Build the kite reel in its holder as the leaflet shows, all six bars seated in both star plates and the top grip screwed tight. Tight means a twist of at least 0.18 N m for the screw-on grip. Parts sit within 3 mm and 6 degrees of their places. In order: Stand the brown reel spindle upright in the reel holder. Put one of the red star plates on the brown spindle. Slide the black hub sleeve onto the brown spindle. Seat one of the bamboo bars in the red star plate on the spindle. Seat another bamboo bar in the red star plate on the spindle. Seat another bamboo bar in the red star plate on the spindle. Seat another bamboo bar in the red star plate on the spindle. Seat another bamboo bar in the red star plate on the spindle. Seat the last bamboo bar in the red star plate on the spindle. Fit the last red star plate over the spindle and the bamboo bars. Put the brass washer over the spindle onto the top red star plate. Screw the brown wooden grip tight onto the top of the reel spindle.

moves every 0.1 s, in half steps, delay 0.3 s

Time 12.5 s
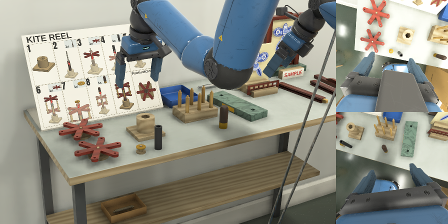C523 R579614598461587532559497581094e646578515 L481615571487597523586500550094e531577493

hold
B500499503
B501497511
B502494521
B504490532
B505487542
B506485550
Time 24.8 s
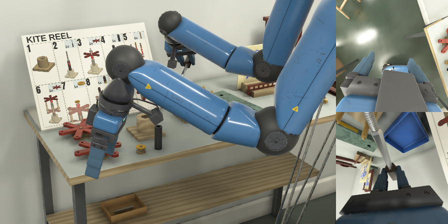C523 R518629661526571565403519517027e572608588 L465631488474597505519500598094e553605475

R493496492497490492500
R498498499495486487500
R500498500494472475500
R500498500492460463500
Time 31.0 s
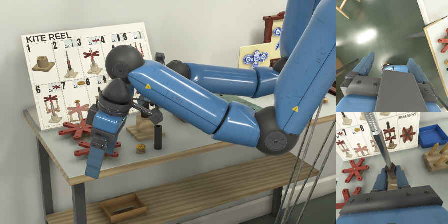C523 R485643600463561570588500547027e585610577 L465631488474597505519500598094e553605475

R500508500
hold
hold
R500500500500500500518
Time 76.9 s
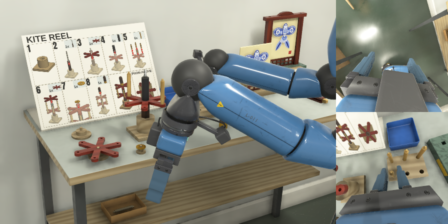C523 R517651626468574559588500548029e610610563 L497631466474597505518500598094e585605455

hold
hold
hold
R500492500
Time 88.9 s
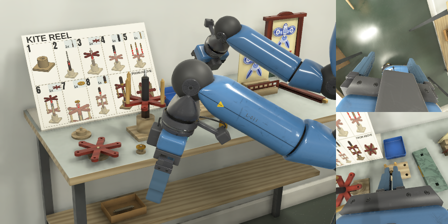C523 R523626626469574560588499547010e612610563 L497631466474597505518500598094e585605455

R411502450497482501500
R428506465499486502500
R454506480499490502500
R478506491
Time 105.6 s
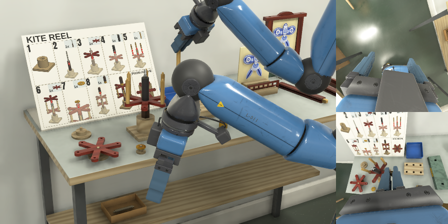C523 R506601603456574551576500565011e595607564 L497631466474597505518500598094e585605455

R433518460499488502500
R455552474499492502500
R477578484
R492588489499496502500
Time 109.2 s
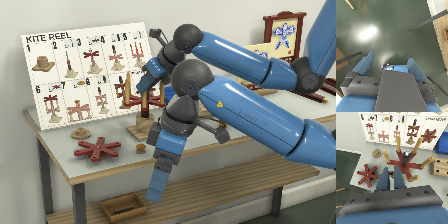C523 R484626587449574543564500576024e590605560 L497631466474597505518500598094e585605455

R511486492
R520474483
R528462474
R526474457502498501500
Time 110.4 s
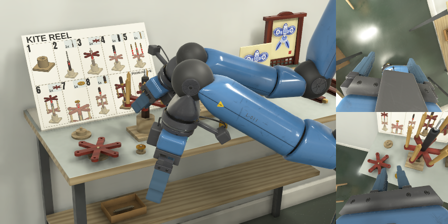C523 R480633564443571541558499581029e592606554 L497631466474597505518500598094e585605455

R463530480
R480518490
R490512497500498500500
R497508501
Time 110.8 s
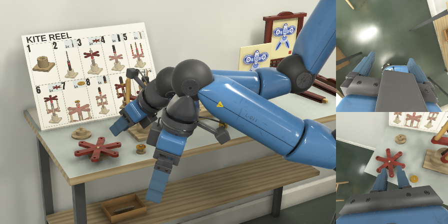C523 R467645556441571538554499584029e581601551 L496631466474597505518500598094e585605455

R499502502
R499502502
hold
hold
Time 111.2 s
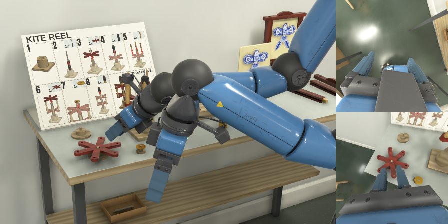C523 R465647556440571538553499585029e578599550 L497631467474597505518500598094e585605455

hold
R497508501
R494518504
R489532508499500502500
R486544511
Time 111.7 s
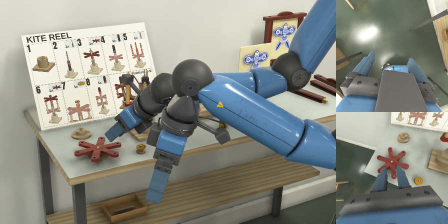C523 R465647556440571538553499585029e578599550 L496631466474597505518500598094e585605455

R487544509
R488536507
R493528505
R494520504
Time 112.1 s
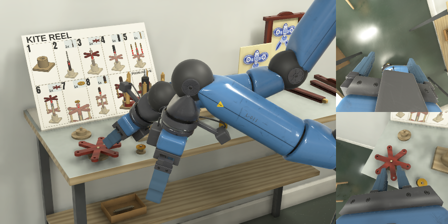C523 R463654557440571538553500585029e575598550 L497631466474597505518500598094e585605455

R497512501498498499500
hold
R500498500500500500500
R502498501500500500472
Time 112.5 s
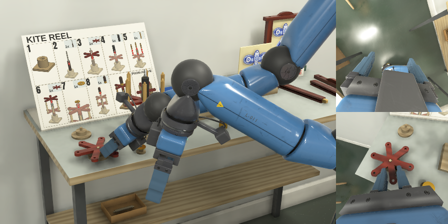C523 R461661559440571538553500585029e571595550 L496631466474597505518500598094e585605455

hold
R500500500
hold
hold
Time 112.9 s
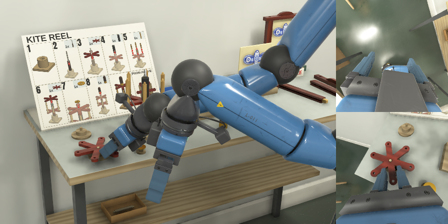C523 R461661559440571537553500585029e571595550 L496631466474597505518500598094e585605455

hold
R500496500
R500480500
R498460504
R497434512
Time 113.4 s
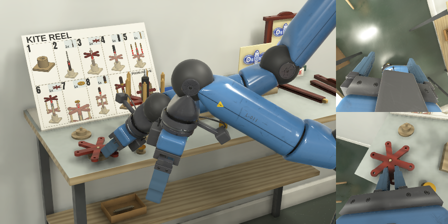C523 R461661559440571537553500585018e571595550 L496631466474597505518500598094e585605455

R495414520
R492406525
R494404526
R498406528502500501500
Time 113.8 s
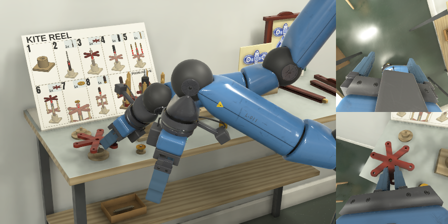C523 R460653560440571537552501585018e573597551 L496631466474597505518500598094e585605455

R503408530
R516410532500498500500
R527412536
R542424538
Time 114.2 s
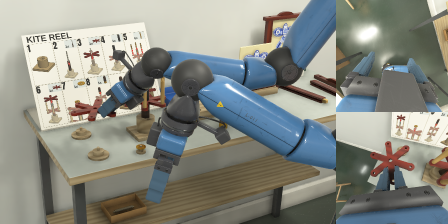C523 R459632565440571537552500585018e574597553 L496631467474597505518500598094e585605455

R555436542
R567452541
R579470539
R586494533500498500500
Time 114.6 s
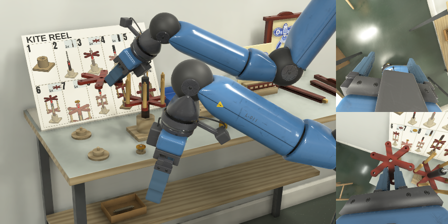C523 R465613573439571536551501586018e576598556 L496631466474597505518500598094e585605455

R588514530
R579522525
R568522520
R548516515
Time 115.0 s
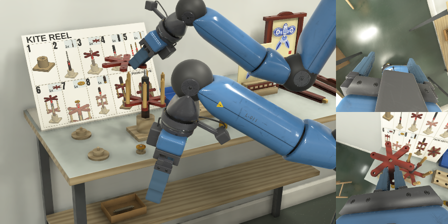C523 R481606581439571535551501586018e587604559 L496631466474597505518500598094e585605455

R528512507
R512510503
R504508502
R500506500
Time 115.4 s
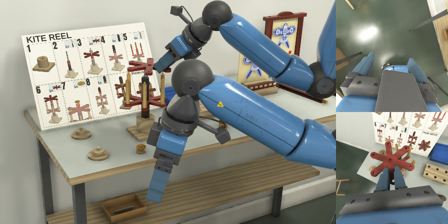C523 R496610586439571535550501586018e601608560 L497631467474597505518500598094e585605455

R500504500
hold
hold
hold
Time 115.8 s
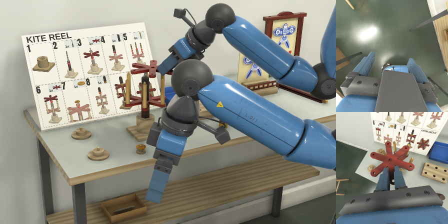C523 R498612586439571535551501586018e604609560 L496631466474597505518500598094e585605455

R498502504
R495502511
R488500521
R483500530
R482502533
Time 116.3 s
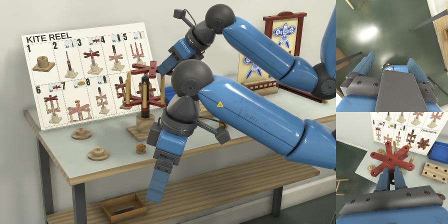C523 R498612586439571535551501586018e604609560 L496631466474597505518500598094e585605455

R482502531501498498500
R487500522
R491500514
R497502505
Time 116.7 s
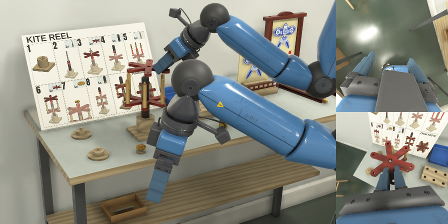C523 R494613592439571535550501586018e600608562 L496631466474597505518500598094e585605455

R502506501
R502508501
R500510500
R500514500
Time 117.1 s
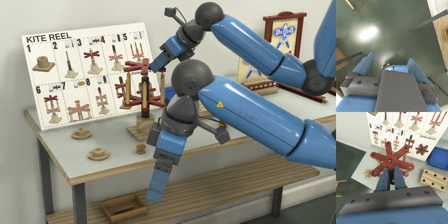C523 R492613596439571535550500587018e598608563 L496631467474597505518500598094e585605455

R500514500
R500512500
R501510498
R501506498
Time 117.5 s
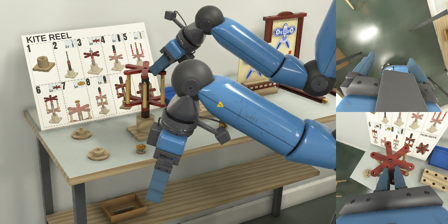C523 R492616596439571535550500587018e599608563 L496631467474597505518500598094e585605455

R500502500
hold
hold
R502500501
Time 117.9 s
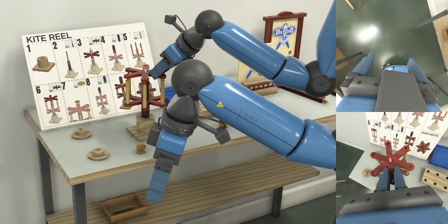C523 R492618596439571535550500587018e600608562 L496631466474597505518500598094e585605455

R502500501499500502500
hold
R500502500
R500504500
R503506499
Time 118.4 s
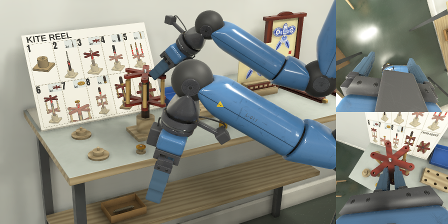C523 R492619596439571535550501587018e601608562 L496631466474597505518500598094e585605455

R503506499
R500504500
R500504500
R500504500
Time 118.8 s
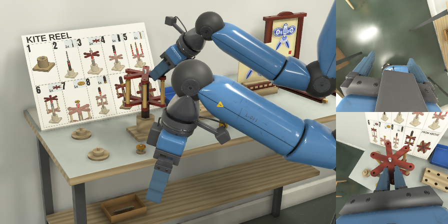C523 R492620596439571535550501587018e601608562 L496631467474597505518500598094e585605455

hold
hold
R500500500500500500514
R500500500500500500511
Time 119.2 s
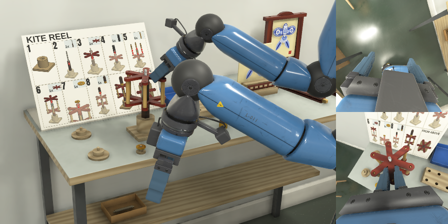C523 R492621596439571535550501587018e602608562 L496631466474597505518500598094e585605455

hold
hold
hold
hold
R502496501
